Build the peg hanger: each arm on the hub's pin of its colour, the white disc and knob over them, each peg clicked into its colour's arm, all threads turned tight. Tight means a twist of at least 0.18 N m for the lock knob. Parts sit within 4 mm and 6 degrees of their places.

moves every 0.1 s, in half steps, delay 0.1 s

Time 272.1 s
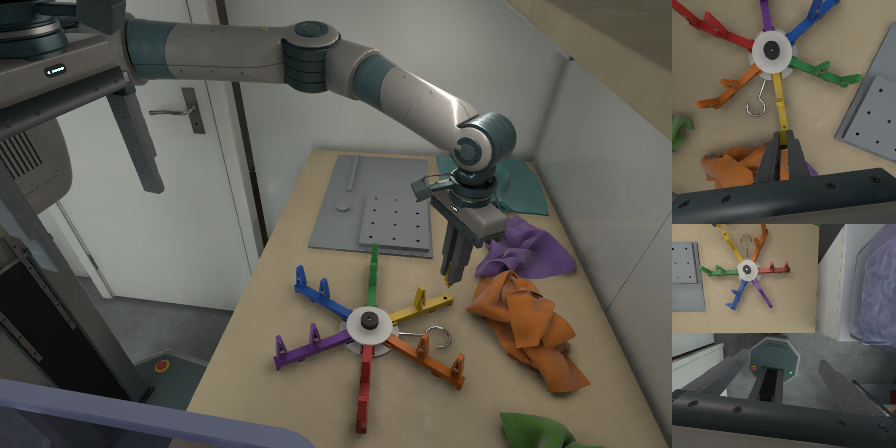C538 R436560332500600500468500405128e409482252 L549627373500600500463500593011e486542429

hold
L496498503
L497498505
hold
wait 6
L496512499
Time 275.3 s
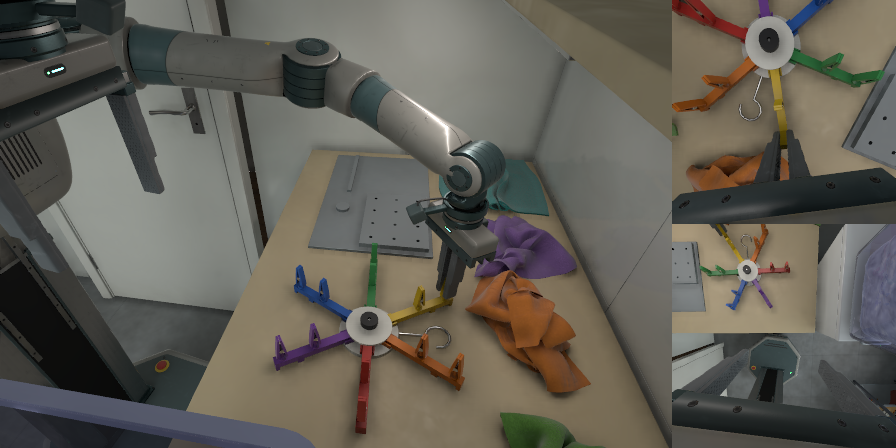C538 R436560332500600500468500405128e409482252 L548637373500600500462500593011e485549428

L496496501500500500519
hold
hold
L498498500
L498488500
L498466498
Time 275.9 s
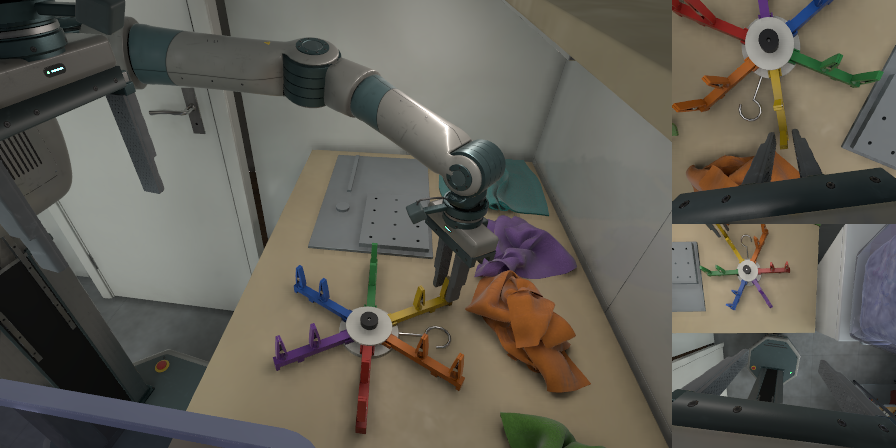C538 R436560332500600500468500405128e409482252 L548637373500600500462500593030e485549428

L498430500
L496392501
L489364508e505428519
L477354520e501422540
L458366542500500500540e496422570
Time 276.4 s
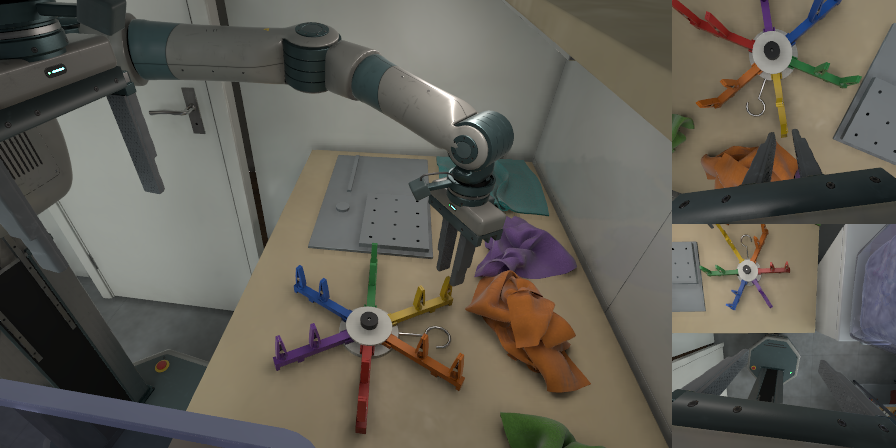C538 R436560332500600500468500405128e409482252 L548623373500600500462500593030e486541431

L431394571500500502540e484434610
L407428597500500502540
L388460617500500502540
L381480624500500502540
L381492622500500502517e445496653
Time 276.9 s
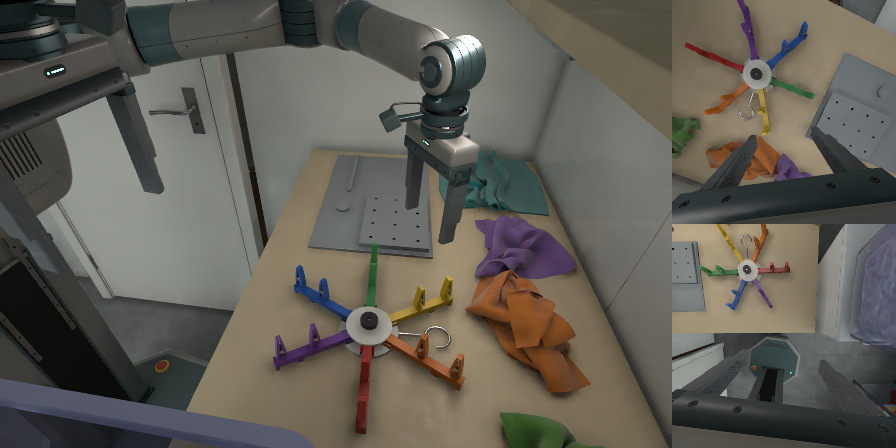C538 R436560332500600500468500405128e408482252 L535603387501600500462500593111e482528454

L393496608e447498627
L413500586e454498597
L435502560
L461500535
L479500518
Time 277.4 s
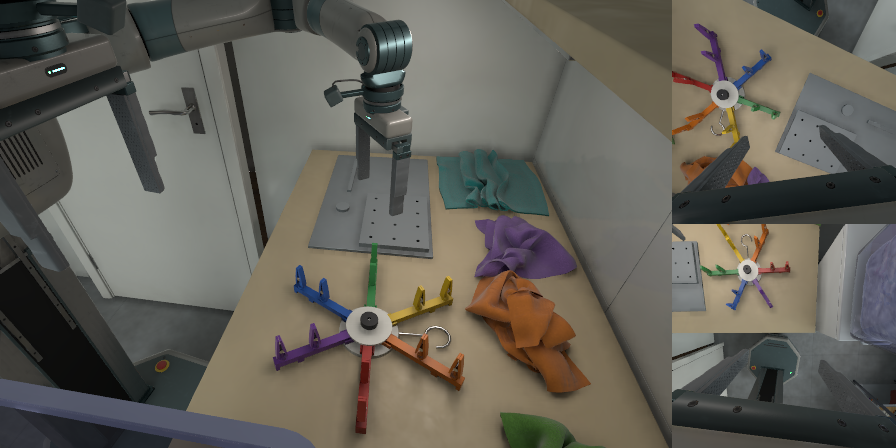C538 R436560332500600500468500405128e408482252 L516602407501600500462501593128e472527480

hold
hold
hold
hold
hold
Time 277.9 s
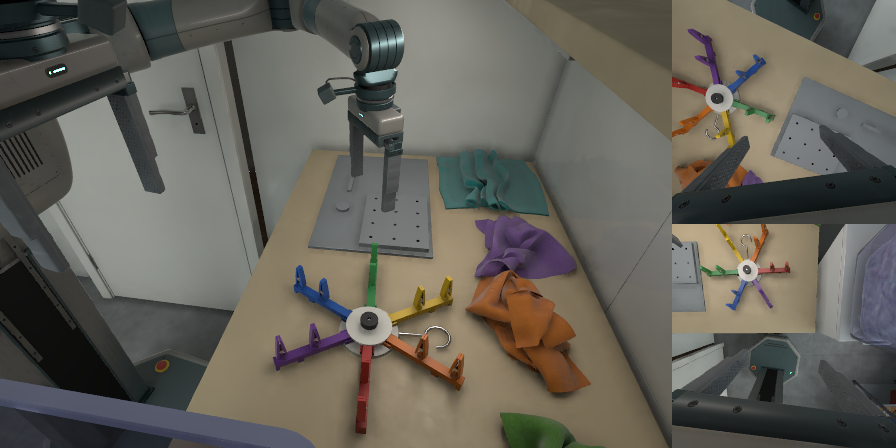C538 R436560332500600500468500405128e409482252 L514602410500600500462500593128e470528483

hold
hold
hold
hold
hold
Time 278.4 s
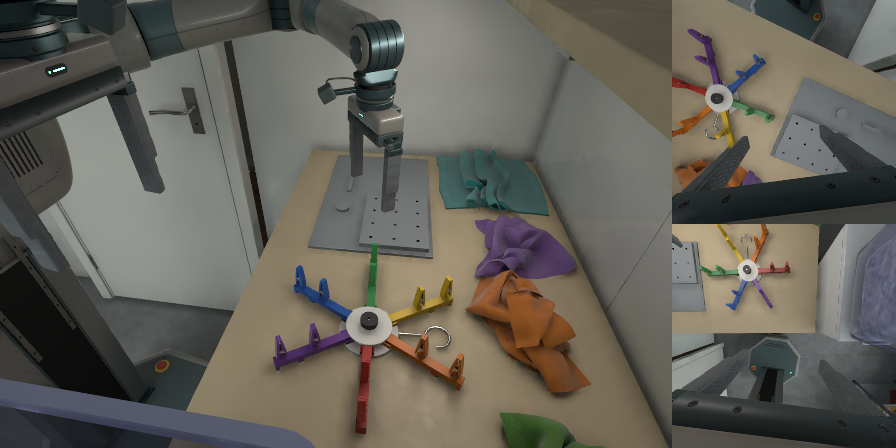C538 R436560332500600500468500405128e409482252 L514603410500600500462500593128e470528483

done
